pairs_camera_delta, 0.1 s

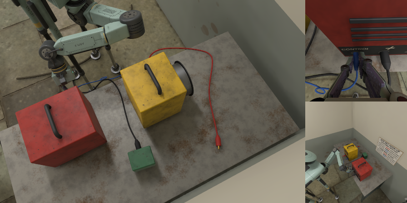R -364 -22 1094, 25 77 58, -91 40 -13, 15. Base. Camera 1082, -1 -35 -94

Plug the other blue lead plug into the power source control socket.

position x=+0 y=+0 z=+0 grip=+21 | base forward=+0 left=+0 turn_left=+0.0
